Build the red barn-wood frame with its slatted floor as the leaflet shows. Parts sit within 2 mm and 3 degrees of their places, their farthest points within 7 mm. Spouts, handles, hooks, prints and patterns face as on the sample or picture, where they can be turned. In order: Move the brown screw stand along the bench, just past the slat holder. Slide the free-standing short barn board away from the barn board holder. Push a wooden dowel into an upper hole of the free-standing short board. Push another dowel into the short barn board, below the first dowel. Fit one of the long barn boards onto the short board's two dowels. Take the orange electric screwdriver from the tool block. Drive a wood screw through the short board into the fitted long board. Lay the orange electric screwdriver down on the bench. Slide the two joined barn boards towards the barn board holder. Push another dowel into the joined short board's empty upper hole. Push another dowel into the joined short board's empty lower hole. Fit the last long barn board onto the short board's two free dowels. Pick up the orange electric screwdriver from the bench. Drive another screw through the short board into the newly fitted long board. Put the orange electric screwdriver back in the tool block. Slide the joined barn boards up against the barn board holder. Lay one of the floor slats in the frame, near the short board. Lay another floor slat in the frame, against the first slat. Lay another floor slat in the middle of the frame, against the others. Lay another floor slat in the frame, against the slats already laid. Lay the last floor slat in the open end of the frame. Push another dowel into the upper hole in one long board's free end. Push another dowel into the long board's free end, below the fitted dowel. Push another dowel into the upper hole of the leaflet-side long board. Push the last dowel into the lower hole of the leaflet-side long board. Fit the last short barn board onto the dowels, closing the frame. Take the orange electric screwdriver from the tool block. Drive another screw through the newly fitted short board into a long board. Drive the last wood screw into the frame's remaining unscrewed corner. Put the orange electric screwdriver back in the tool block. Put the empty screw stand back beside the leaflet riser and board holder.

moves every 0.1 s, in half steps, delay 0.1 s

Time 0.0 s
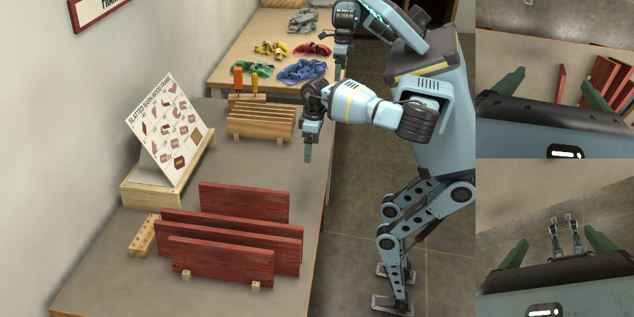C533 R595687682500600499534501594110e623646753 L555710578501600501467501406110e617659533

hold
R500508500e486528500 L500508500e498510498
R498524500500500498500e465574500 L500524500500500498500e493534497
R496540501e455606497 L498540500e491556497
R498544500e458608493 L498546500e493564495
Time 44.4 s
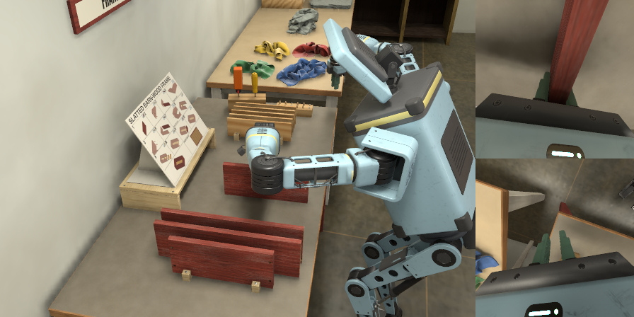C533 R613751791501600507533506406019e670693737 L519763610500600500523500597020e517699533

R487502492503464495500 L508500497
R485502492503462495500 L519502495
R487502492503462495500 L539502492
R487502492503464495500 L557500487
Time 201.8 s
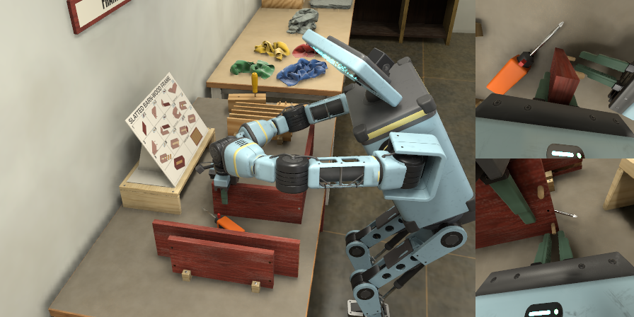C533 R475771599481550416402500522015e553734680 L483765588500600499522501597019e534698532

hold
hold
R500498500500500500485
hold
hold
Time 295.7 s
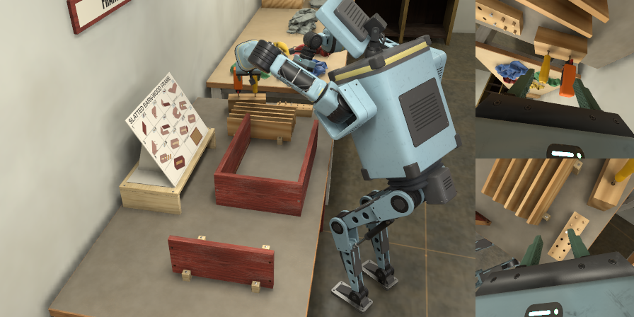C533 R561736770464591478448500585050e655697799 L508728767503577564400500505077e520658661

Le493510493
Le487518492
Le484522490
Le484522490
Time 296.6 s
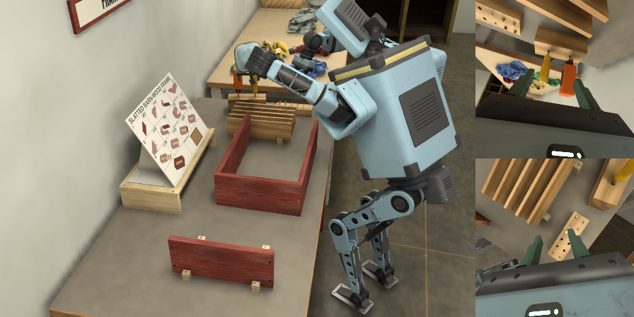C533 R561736770464591478448500585050e655697799 L508728767503577564400500505077e517663658

B495507515
B490514529
L497498492 B486521543
B482526554
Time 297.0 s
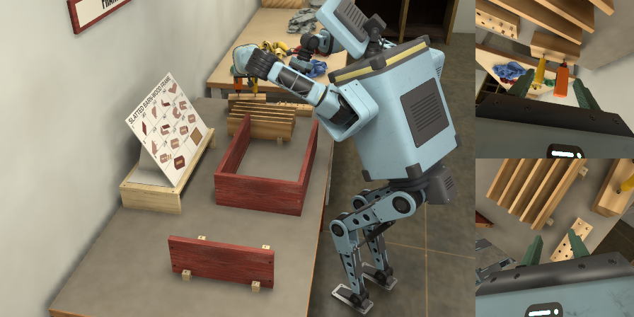C533 R556736763465591476444500583050e649697796 L503728758500577564400500500077e516663649

B479529561
B478531566
B478532567
B478531565
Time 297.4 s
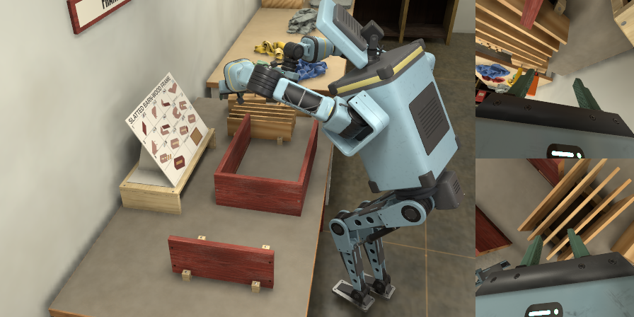C533 R537736729470591471430500571050e622697779 L485728714489577563402500482077e518663610

B480528559
B483523551
B487518539
B491512526
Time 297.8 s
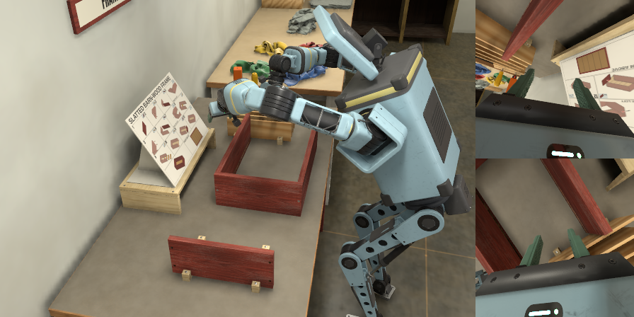C533 R524736692476591466418500557050e598697757 L476727668477576560407500464077e528663572

B496506512
hold
hold
hold
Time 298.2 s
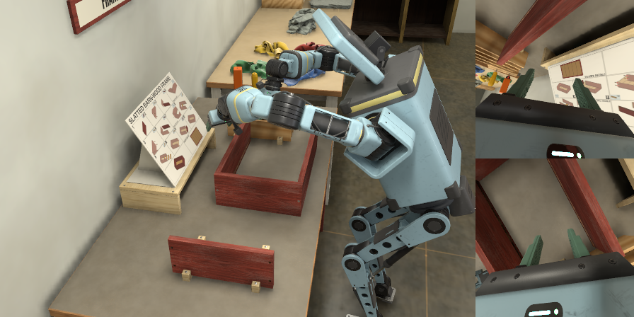C533 R522736682478591465415500553050e593697751 L475727656474577559408500460077e532663563

hold
hold
hold
hold
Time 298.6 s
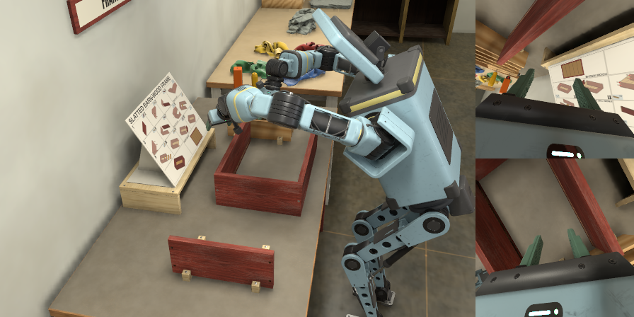C533 R522736683477591464415500553050e593697751 L475727657474577559408500460077e531663563

R498500502502496502474 L501500496498502502473
R497500507504492501500 L505502491495506505500
R496500511507486503500 L512504484491514508500
R493500517509480505500 L517506477487520510500e502506477
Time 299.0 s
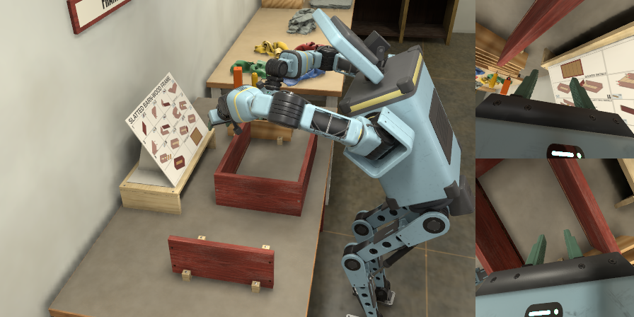C533 R522736683478591465414499551029e593697751 L476728656474577558408498462056e532662562

R491500522511474506500 L518506471484524513500e499518468
R490500524513468506500 L521508464480528513500e498526462
R488502524513468508500 L521508464480530515500e498530462
R488502526513468508500 L521508464482530515500e498532464
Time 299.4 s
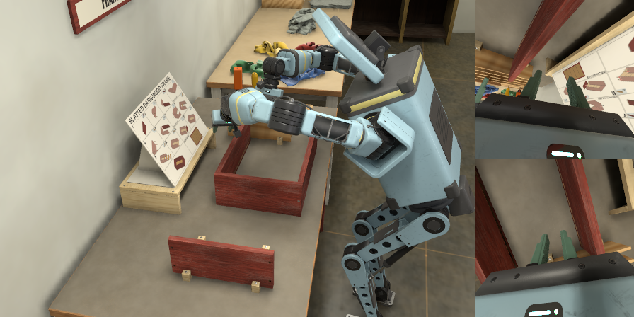C533 R520736688481593469406491533024e592696750 L480729649477582553403486480050e532666556

R488502528513466506500 L521508464482530513500e501526467
R490502526515466504500 L523506464482530513500e504516473
R490502526513468504500 L521508464482530511500e504520473
R490504526513466506500 L521508464482532511500e504518475
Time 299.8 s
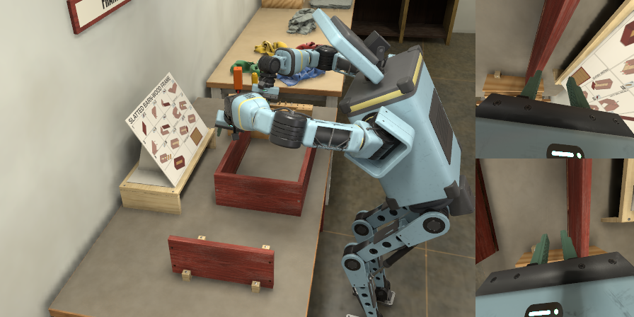C533 R517737694484595474401485507024e591696749 L484731641479586547404474506050e532671548

R488506524513466504500 L523508466482532511500e506510477
R488506524513466504500 L523506466484532511500e509504478
R490506526511466504500 L521508464483532509500
R490506528511466502500 L521508464483534509500
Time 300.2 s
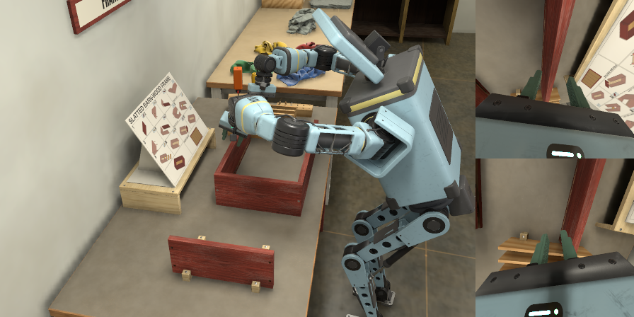C533 R515738699487597479404482479024e590695747 L489732633482590540411468533050e533674543

R488506526511466502500 L523506466483534509500e507514479
R490508524512466502500 L523506464483532507500e505520479
R490508524512466502500 L520508462483534507500e507512481
R490508526510464500500 L521506464485534507500
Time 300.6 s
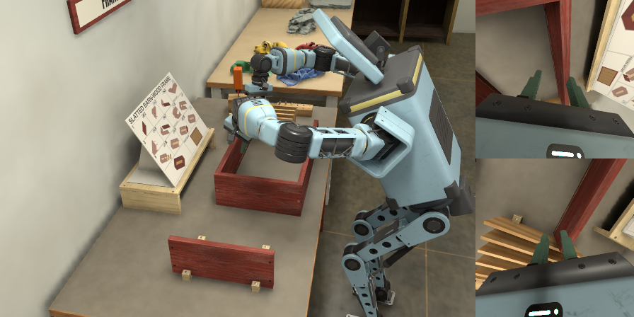C533 R513739705490598484413483454024e588695745 L494733625486594532425469558050e535676538

R490508526510464500500 L523506464485534505500
R488506526510466500500 L523508466485534505500
R490508526510466498500 L521508464487534504500
R490508524508464499500 L521506464486536502500
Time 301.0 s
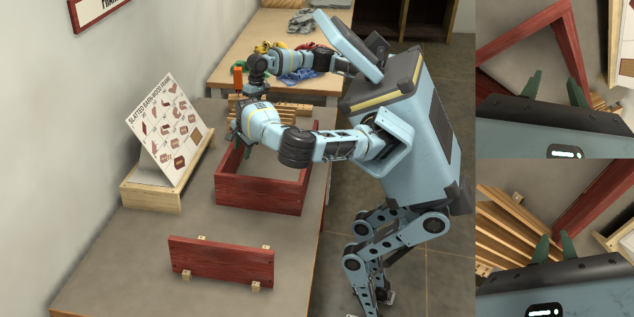C533 R510741711493599489429488431024e586695743 L498735617489596524445474579050e537678534

R491512522508464499500 L521506464486536502500
R491514522510466498500 L523506466486536502500
R493518517508466499500 L523506466486536502500
R494520515508466499500e492500489 L521506464486534500500e509520480
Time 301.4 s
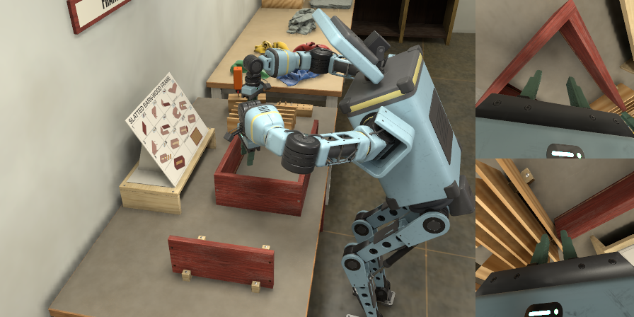C533 R509743716497600494450494414024e584696740 L503736609493598517470482594050e540679530

R496520513508468497500e494498489 L521506464488534500500e509518482
R494526515508474497500 L521508464488536498500e511510482
R496530515506484497500 L519508467488536498500e512506484
R496532515504490497500 L517508469488536498500e512506484
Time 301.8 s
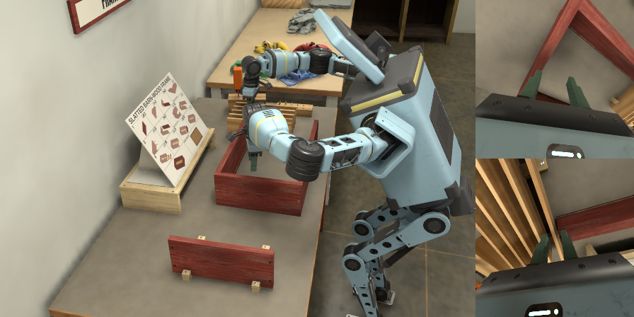C533 R508744717498600498472498404024e583695737 L508737601496600509497491600050e542682526

R498534514 L516508471489532498500e512504486
R498534514 L512506476491528497500e510504488
L508504485493520497500
L503502491495512497500
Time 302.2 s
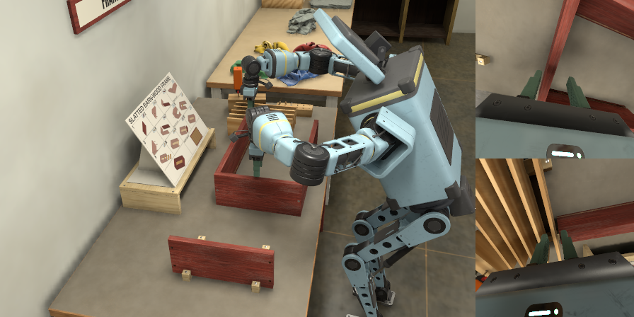C533 R507744717498600498478497403025e583695737 L512739594499600502521498598050e544683522

L500502498
hold
hold
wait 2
L495502505
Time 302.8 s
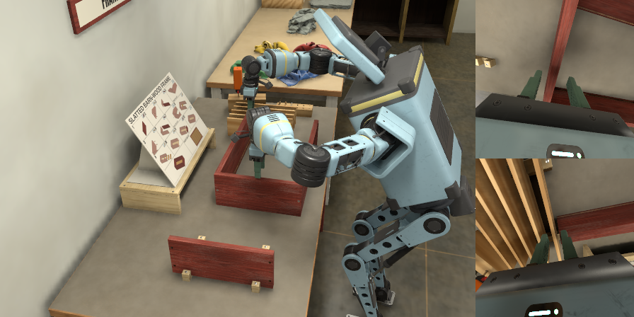C533 R507744718498600497478497403025e583695737 L513739592500600500526500596050e545684522

L493502507
hold
L495502505
L494502503
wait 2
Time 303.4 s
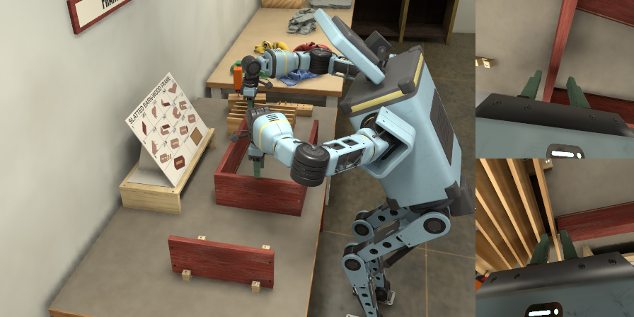C533 R508744718498600498478497403025e583695737 L513739593500600500526500596050e544684522

L494508503
L494516503
L492526503
L489536506
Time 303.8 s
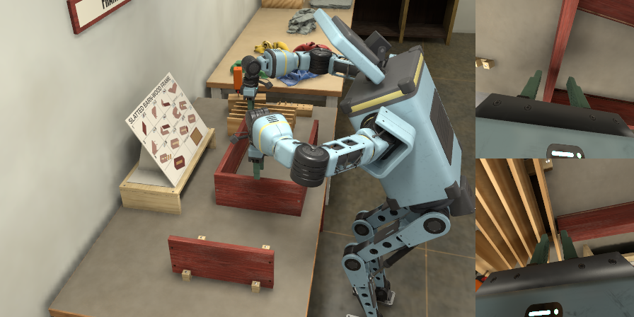C533 R508744718498600498478497403025e583695737 L512741593500600500526500596050e544684522

L489550506
L490560504498502500500
L492568503
L494572503
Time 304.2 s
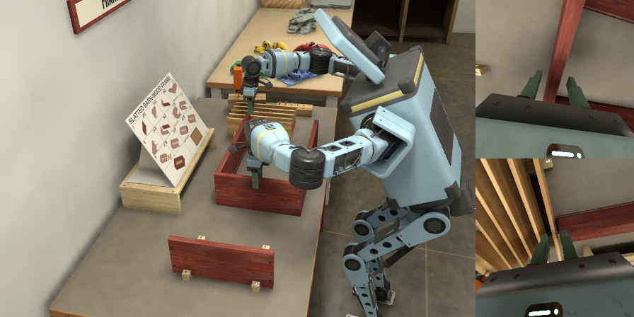C533 R508744718498600498478497403024e583695737 L511752593500600500527500596050e543687523

L496568503e494514503
L496558503e494512503
L494538503e495510505
L494522503e498506500
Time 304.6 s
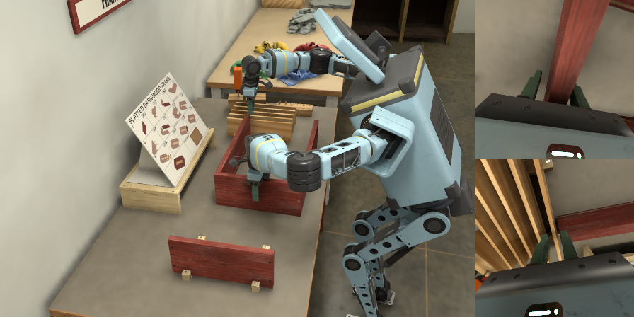C533 R508744718498600498478497403024e583695737 L511765593500600500527500596050e541691525

L496510503
L496508503500498500460
L496508503500500500460
L496508503500500500460
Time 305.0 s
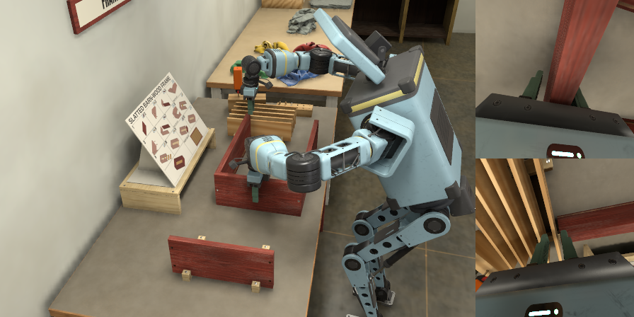C533 R508744718498600498478497403024e583695737 L511766593500600500527500596039e541692525

L496508503500500500469
L497508505500500500500
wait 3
L496508499
L495508493
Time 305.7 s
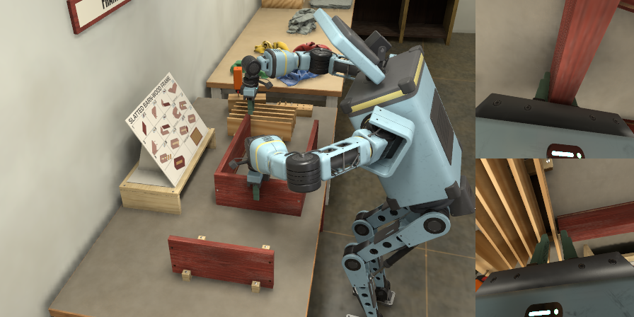C533 R508744718498600498478497403024e583695737 L511766593500600499526501596019e540692525

L494508477
L492508461
L488508441500498500500
R497502496500500500500 L497502507500500500500 B500500500
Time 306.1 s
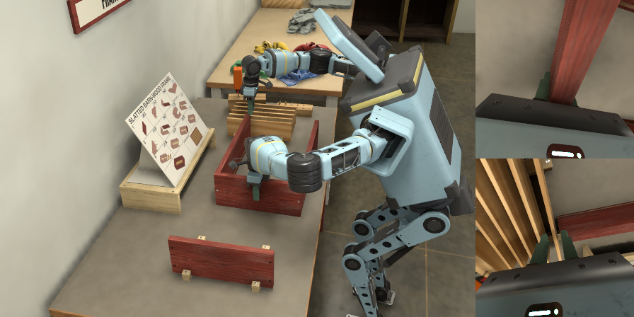C533 R507744718498600497478496403025e583695737 L511766592500600499527501596019e542692523

L502502522
R497502505
hold
L500502510
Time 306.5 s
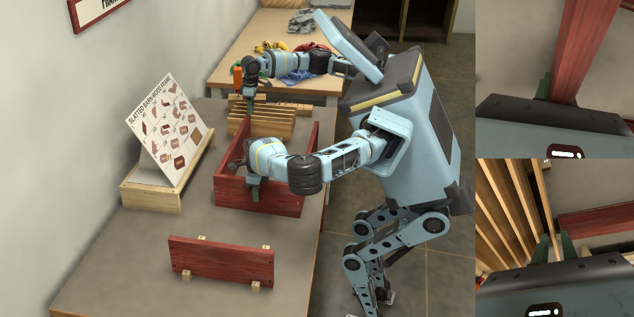C533 R507744717498600496479495402024e583695738 L510766591500600499527501596019e542693523

hold
R500500500
R500498500
R498494500
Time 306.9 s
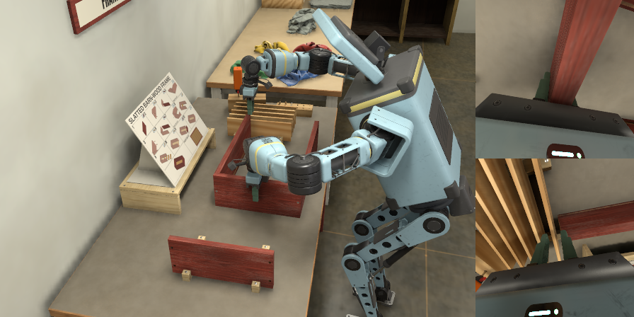C533 R507744717498600497478496402024e583695737 L510766591501600499527501596019e542693523

R498492502
R500492502 L500502502
R500492502 L499502492
R500494502 L496502476
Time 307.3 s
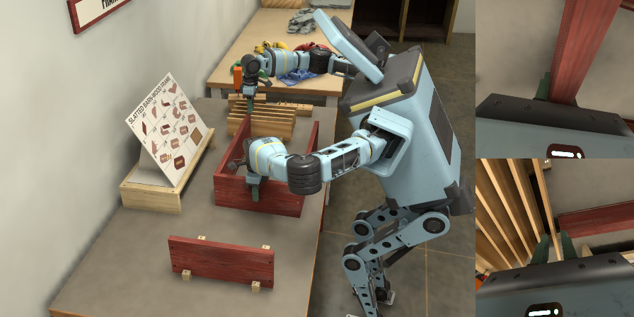C533 R507742717498600497478496403024e583694737 L510766591501600499527501596019e542693523

R500496500 L493502457500498502500
L490502441
R499498496 L489502435500496502500
L487504433
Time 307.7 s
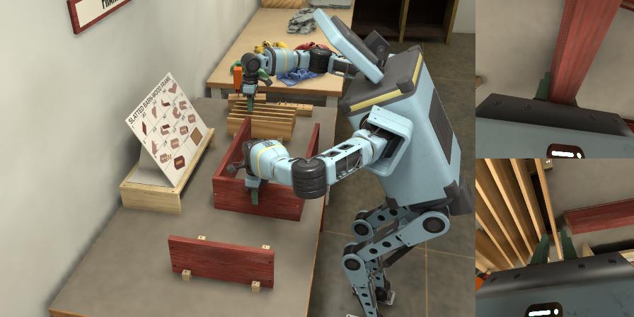C533 R507741718498600496478496403024e583694737 L509766585500600499528501596019e546694519

L487504433
L489504435500496502500
L489504435500496502500
L489504433500496502500
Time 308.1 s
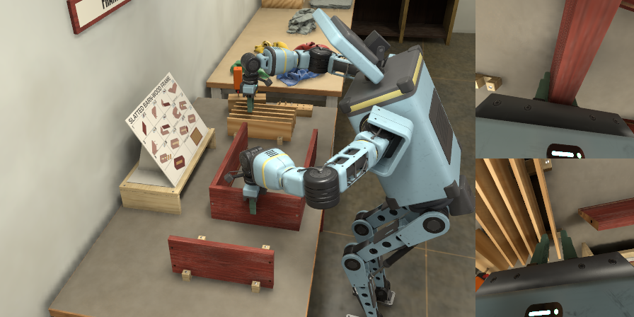C533 R507741718498600496478496403024e583694737 L507766572500600499526501597019e553697512

R500502498 L489504435500496502500
R500508498 L490504441
R500512498 L492504451500496502500
R500514498 L494504464
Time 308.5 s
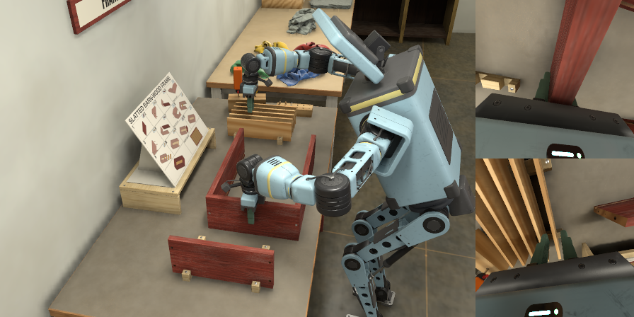C533 R507742718498600496478496403024e583694737 L505766560501600499525500597019e560699507

R500512500 L496504474
hold
R500502498 L499504492
hold
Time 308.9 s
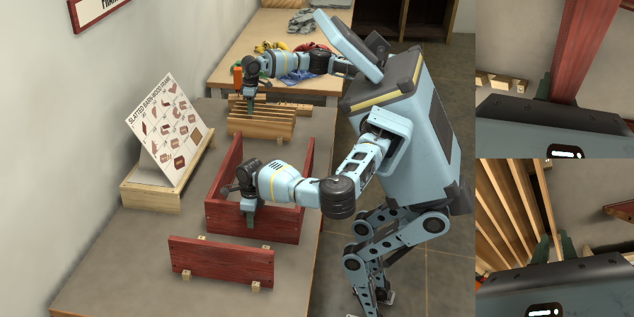C533 R507744718498600497478496403024e583695738 L504766556501600499524500597019e562700506

hold
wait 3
R499502496
hold
hold
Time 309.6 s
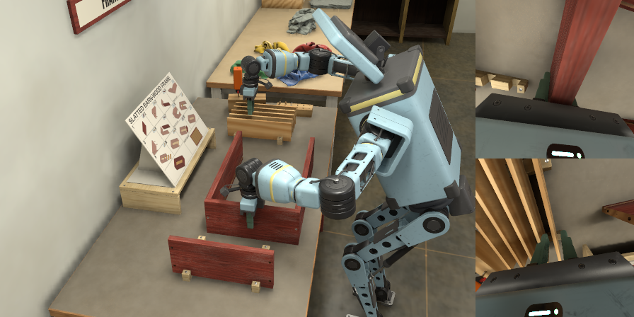C533 R507745717498600497478496403024e583695738 L504766556501600499524500597019e562700506

hold
R498502500502500500500 L499504492
R498506502 L498504488
R499512506504502497500 L497504484
R501516508506502497500 L497504480
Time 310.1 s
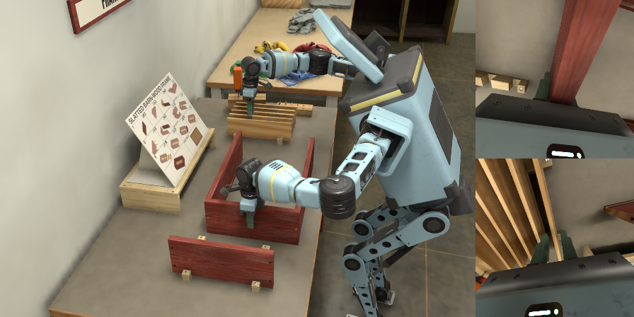C533 R507745718498600498478497403024e583696737 L504766555501600499524500597019e562700506

R501514504504502497500 L497504482
R499508504 L499504484
R498504502502500500500
hold
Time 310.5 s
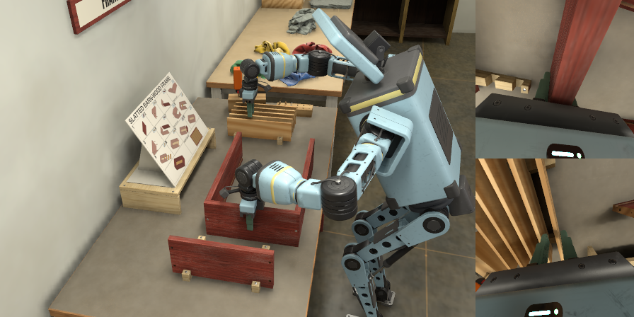C533 R507748720500600500476500403024e582697736 L504766553501600499524500597019e563700505

L499504492
hold
R500500498
R500504498
R502512498500502500500
R503524495
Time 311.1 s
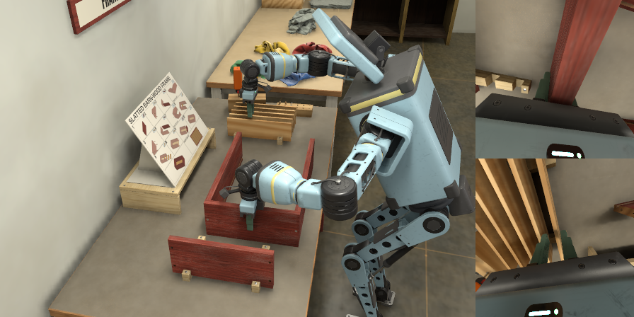C533 R507749719500600500477500403024e582697736 L504766553501600499524500597019e564700505

R503532495
R501534496
R501534496
R500532498e500510500
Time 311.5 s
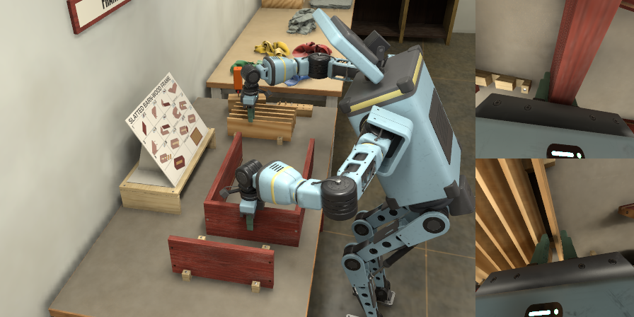C533 R508755719500600500476500403024e583700737 L504766553501600499524500597019e564700505

R500528500
R500518498
R500510498
R500504498
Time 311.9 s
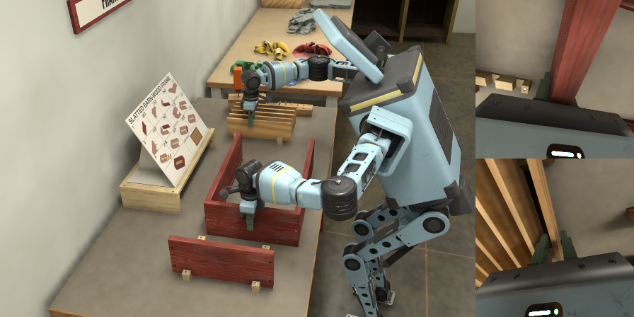C533 R508761719500600500476500403024e583703737 L504766553501600499524500597019e564700505

hold
hold
R500498500500500500476
hold
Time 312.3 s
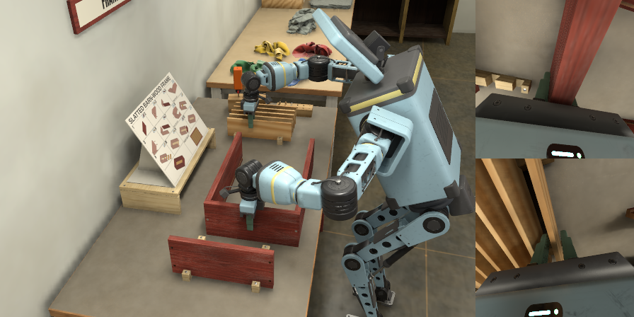C533 R508762719500600500476500403024e583703737 L504766553501600499524500597019e564700505

hold
hold
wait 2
R500490498 L499504492500498502531
R500480498 L499502492
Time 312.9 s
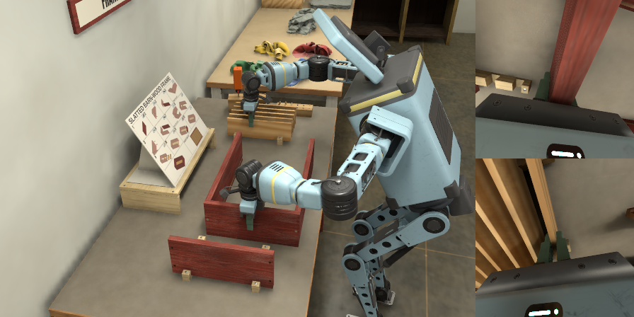C533 R508761719500600500476500403008e583703737 L504766553501600499524500597019e564700505

R500460498 L499492494
R501446496498502500500 L500478498
R508440487490500502500 L500450500
R516446475482500503500 L502428502500500500540
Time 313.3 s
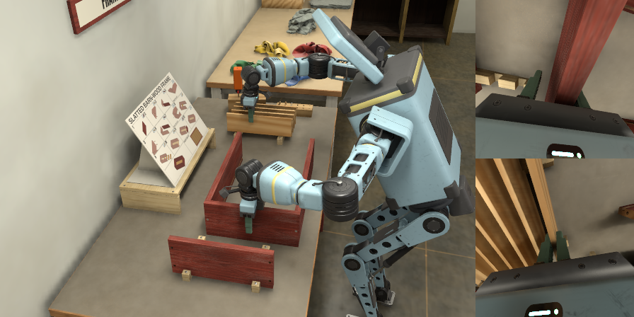C533 R508754718500600500475500403008e583700738 L504764552500600499523501597050e564700504

R524450462473500506500e526486538 L504414510502500500540
R531456452467500507500 L506414521504500499540
R534458448465500508500 L510426549510502496532
R536458446462498506500 L516442576515502495500
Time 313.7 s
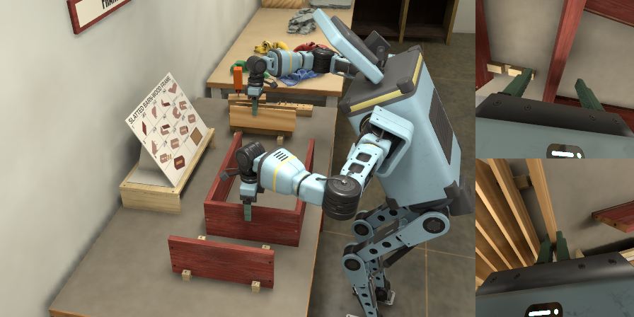C533 R513742710495598482476481405008e588697745 L504747555500600501523499597093e564699505

R534458446463498508500 L521460594517500495500
R534456446463500508500 L525472601519500495500
R536456446463500508500 L525478605519500495500
R534456448463498508500e531518527 L523480606519500495500e468464527
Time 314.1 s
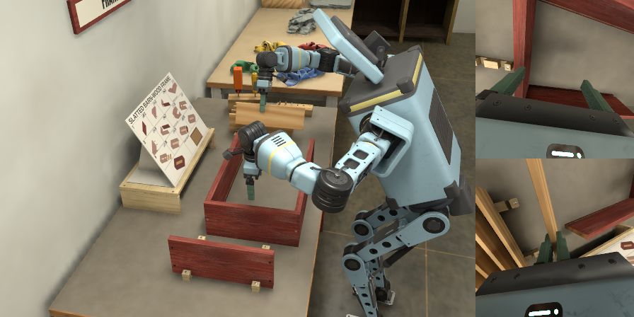C533 R520733699489589456479454414008e596701753 L509737574503599513523486596110e558695509

R531460454467498507500 L524480608520500497500
R524464464473500506500 L525478605520500497500
R518478473480500503500 L525482605519500495500
R509486482488500502500 L523480606522500496500e466474538
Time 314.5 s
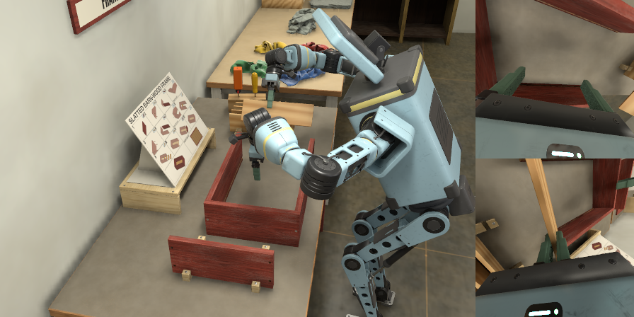C533 R527724689484575436483434427008e601705758 L515733597506596527522472593110e550689515

R503494493494500501500 L523478606522500496500
L525478605519500495500
R500498500 L526480607519500495500
R500500500 L523478606522500496500
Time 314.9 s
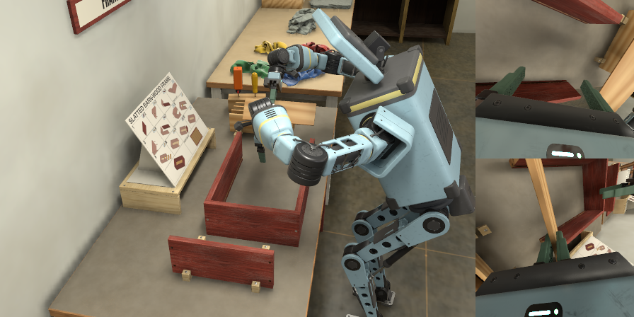C533 R528722686483571431483430431008e602706759 L521728620510591541521458588110e542683525

L523478604520500497500e466482554
L523478604520500497500e468478562
L523478604520498497500e469484562
L523478606522498496500e471488561
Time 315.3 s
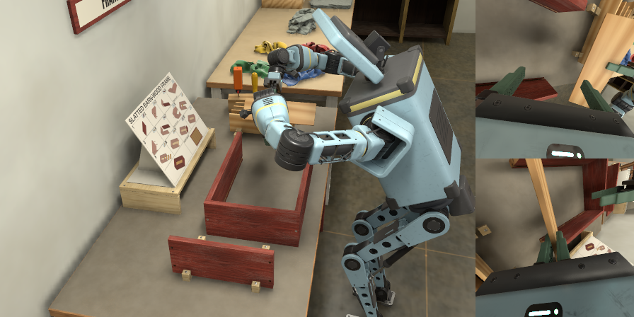C533 R528722686483571432483430431008e602706759 L527724643513584553519445581110e534679537

L523482606521500494500e472490567
L523486602519500495500
L519492580516500497500
L513496557512500500500
